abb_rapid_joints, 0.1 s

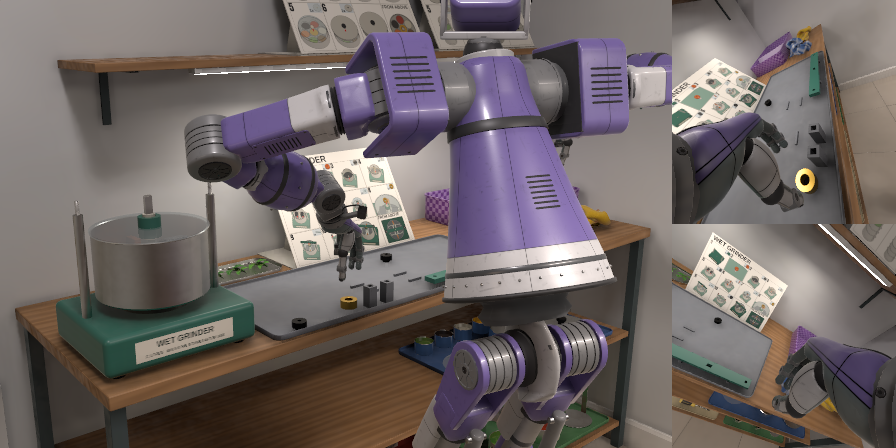R joints 98 106 -82 121 86 -50 9, 378 -423 292, 0 0 -100, 99 15 0, 16, tips 15 31 124, 23 62 126, 7 62 125, -10 40 66. L joints 79 64 -102 129 25 -40 47, 350 135 92, 1 0 -100, -73 68 0, 67, tips 15 -6 125, 23 -88 126, 6 -87 125, -10 -40 66. Torso joints 480. Base. Camera -1098 742 610, 90 -36 -26, -37 -93 0
T_ROB_R: MoveAbsJ [98.2,105.7,-81.5,120.8,85.7,-49.7,9.2], vmax, fine, tool0;
T_ROB_R: g_MoveTo 16.2;
T_ROB_R: Set_thumb [15.1,31.0,124.2];
T_ROB_R: Set_index [23.3,62.0,125.5];
T_ROB_R: Set_middle [6.8,62.4,125.0];
T_ROB_R: Set_ring [-9.9,40.3,66.1];
T_ROB_L: MoveAbsJ [79.5,64.5,-102.2,128.9,24.6,-39.8,47.3], vmax, fine, tool0;
T_ROB_L: g_MoveTo 66.8;
T_ROB_L: Set_thumb [15.1,-5.8,124.6];
T_ROB_L: Set_index [23.3,-87.9,125.8];
T_ROB_L: Set_middle [6.2,-87.4,125.5];
T_ROB_L: Set_ring [-9.9,-40.1,65.7];
Set_torso [480.4];
Set_base [0.0,0.0,0.0];

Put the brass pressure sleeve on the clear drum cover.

T_ROB_R: Set_thumb [15.1,30.6,124.5];
T_ROB_R: Set_middle [6.9,61.9,124.9];
T_ROB_R: Set_ring [-9.9,40.3,65.5];
T_ROB_L: MoveAbsJ [77.6,63.6,-102.1,127.1,22.7,-38.7,48.0], vmax, fine, tool0;
T_ROB_L: g_MoveTo 59.1;
T_ROB_L: Set_thumb [15.1,-9.8,124.6];
T_ROB_L: Set_index [23.3,-85.0,125.8];
T_ROB_L: Set_middle [6.2,-82.7,125.4];
T_ROB_L: Set_ring [-9.9,-39.9,65.5];
Set_base [0.1,-0.1,0.0];
